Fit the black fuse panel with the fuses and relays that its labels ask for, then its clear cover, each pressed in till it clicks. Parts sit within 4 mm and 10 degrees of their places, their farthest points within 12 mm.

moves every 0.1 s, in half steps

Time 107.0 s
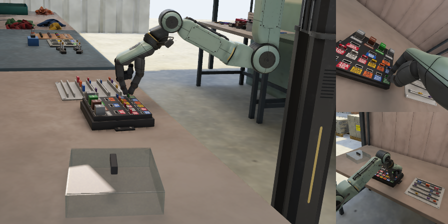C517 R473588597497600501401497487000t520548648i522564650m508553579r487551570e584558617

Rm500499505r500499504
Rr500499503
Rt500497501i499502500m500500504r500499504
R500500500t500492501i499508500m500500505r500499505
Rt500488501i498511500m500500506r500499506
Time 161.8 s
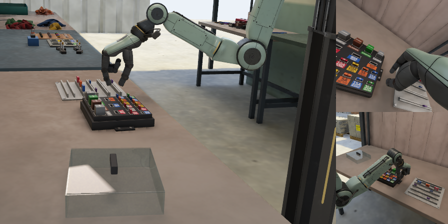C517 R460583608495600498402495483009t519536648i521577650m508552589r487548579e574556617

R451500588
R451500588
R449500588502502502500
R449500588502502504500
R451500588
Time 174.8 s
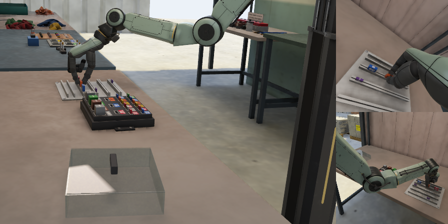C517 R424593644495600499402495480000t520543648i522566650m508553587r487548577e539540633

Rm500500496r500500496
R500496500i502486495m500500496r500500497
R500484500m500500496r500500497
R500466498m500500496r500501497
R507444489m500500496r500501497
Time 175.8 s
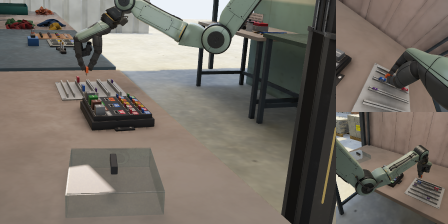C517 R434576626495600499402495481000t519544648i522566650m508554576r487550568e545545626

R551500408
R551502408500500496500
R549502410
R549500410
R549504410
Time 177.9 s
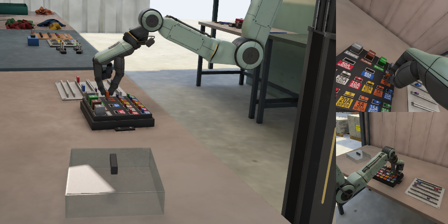C517 R457586586495600499402495480000t519544648i522566650m508554576r486551567e569555612

R502512500
hold
hold
R502512500t503521492i504479491m500500501
R502514500t504527488i505473487
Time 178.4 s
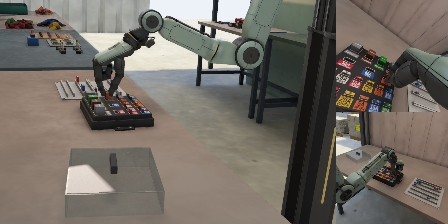C517 R457587586495600499402494480000t519545648i522566650m508554576r486551567e570555612

R502520500t504528488i505472487r500501500
R502524500m500500499
R504528500
R504526500
R504524500
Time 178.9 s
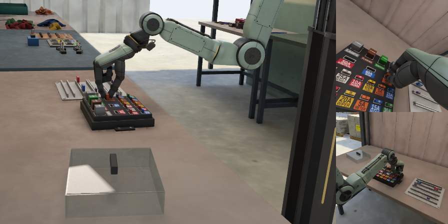C517 R457589586494600499402494480000t520546647i523566650m508554576r486552567e570555613

hold
hold
R502518500t502514495i502485494
R500510500t500501500i500499500
R498506500t500499500i500501500
R498500500
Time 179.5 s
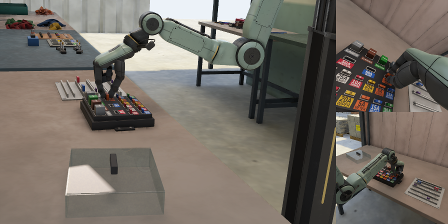C517 R457589586494600499402494480000t520544648i523567650m508554576r486552567e570555613

R500496500t500500499i500501500
R498492500i500501500
R498482502t500496500i499505500m500500501r500500501
R495470508t500491500i498509499m500499506r500498505
R481470530t500490501i498508500m500500506r500499506
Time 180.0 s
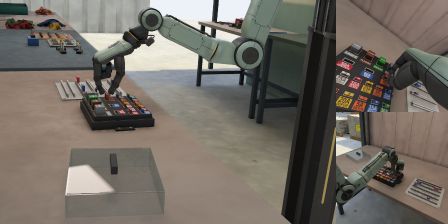C517 R456585587495600499402495480004t519540648i522572650m508554577r487551569e568555612

R464474557t500495501m500497507r500499506
R453484574m499499507r500499506
R450494584m499501505r500499505
R448498585m500502504r500498505
R448498585m500500503
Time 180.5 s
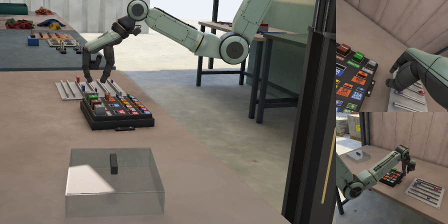C517 R444581606495600499402495480012t519534649i521578650m508553587r487549578e557551617

R448500585m500500502
R450504582m500499502
R455510574m500500501
R462516561
R478520536
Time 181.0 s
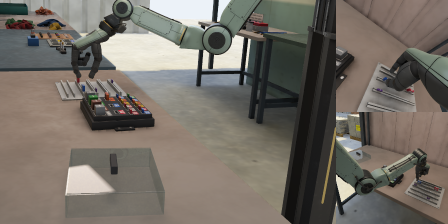C517 R431583627496600499402495480011t519535649i521578650m508552589r487548580e545545625

R491522515
R498514504
hold
hold
hold
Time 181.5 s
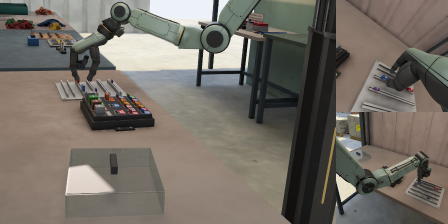C517 R430586630495600499402495480011t519535649i521578650m508552589r487548580e545545626

R500514496t500504500i500496500
R503526492t500505500i500495500
R503528494t500505500i500494500
R502524498t500505500i501494500
R500518500t500504500i501494500
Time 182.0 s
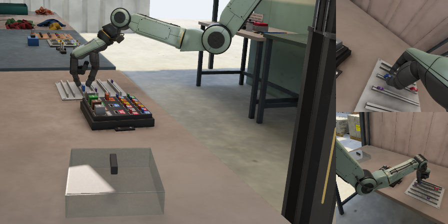C517 R430592628495600499402495480003t519540649i521571650m508552589r487548580e546545625

R500510500t500504500i501494500
Rt500504500i501494500
Rt500501500i500498500
Rt501506498i501493497m500500499r500500499
Rt501512496i502488495m500500496r500500496
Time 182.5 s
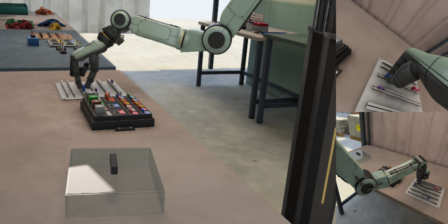C517 R430593628495600499402495480000t519543649i522567651m508553589r487548580e546545625

Rt502515495i503485494
Rm500500496r500500496
Rt501515495i502485494m500500496r500500497
Rm500500496r500500497
R500498500m500500496r500501497
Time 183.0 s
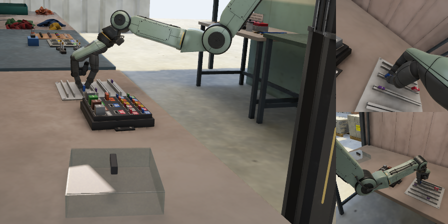C517 R430593628495600499402495480000t519544648i522566650m508553583r487548574e546545625

R500484500m500500496r500501497
R502466498
R507442489t502514495m500500497r500501497
R515430473m500501497r500501497
R527440448
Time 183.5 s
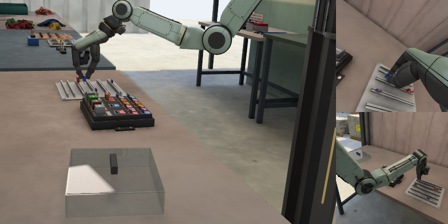C517 R432582626495600499402495480000t519544648i522566650m508553578r487550569e546546624

R539462425m500501498r500501498
R547482412
R551496410500502498500
R551500410
R549500410
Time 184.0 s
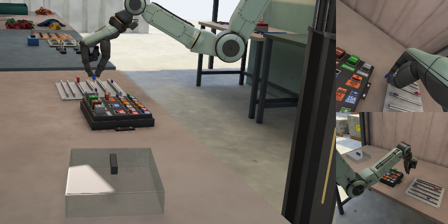C517 R444576603495600500402495481000t519544648i522566650m508554576r486551567e556551616

R549500410
R549502410500500498500
R549504410
R547506412
R541518426
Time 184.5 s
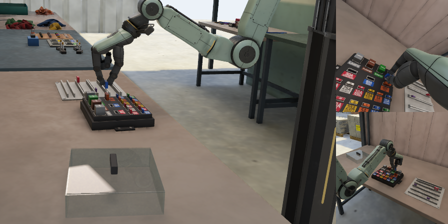C517 R458577578495600500402496482000t519544648i522566650m508554576r486551567e566554609

R532530443
R519534468
R507528487
R500516498
hold
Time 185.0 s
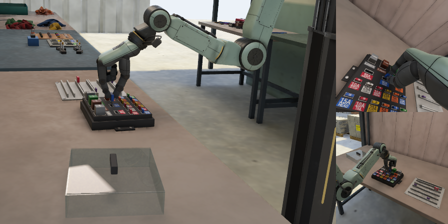C517 R462584570496600500402496481000t519544648i522566650m508554576r486551567e570555608

hold
hold
R500502500
R500504502498500502500
R502508502
R502510500
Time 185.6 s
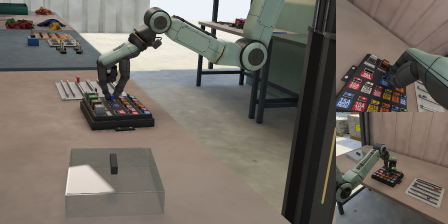C517 R462585570495600499402495481000t519544648i522566650m508554576r486551567e571555609

R500508498
R500508500
R500510500
R502514500
hold
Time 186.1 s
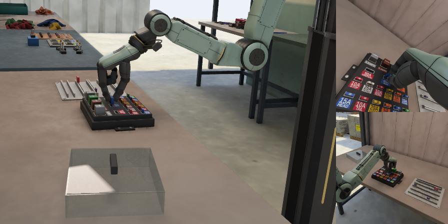C517 R462587570495600499402495481000t519544648i522566650m508554576r486551567e572555609

hold
hold
R502510502t504522492i504478491r500501501
R502514502t504528488i505472487
R502520500t505529488r500501500
R504524500i505471486
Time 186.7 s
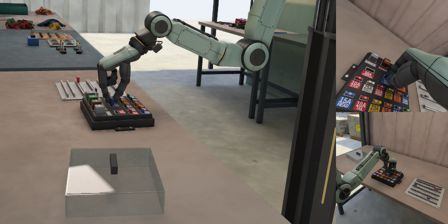C517 R462588570494600498402494481000t520545648i523566650m508554576r486552568e572555609

R504528500t504527489
R504530500
hold
hold
R502518502t502514495i503485494
